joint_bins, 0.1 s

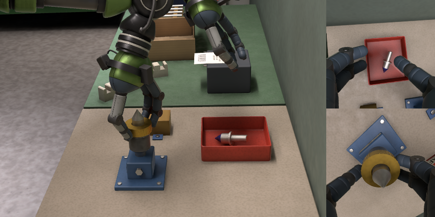R joints -36 41 39 -22 -107 -41, 556 83 112, 1 8 -100, 25 97 8, 42, tips 0 -31 145, 12 28 146, -12 27 145. L joints 14 16 84 46 -77 74, 678 282 184, 51 5 -86, 18 -98 5, 37, tips 0 28 145, 12 -26 147, -12 -27 147. Torso joints 810. Camera 998 -705 598, -39 80 -45, 91 42 -5

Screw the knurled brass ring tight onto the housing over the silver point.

131 130 125 150 125 166 55 128 128 128 128 128 128 128 128 128 128 128 128 128 128 128 75 128 128 128 128 128 128 128 128 128 128
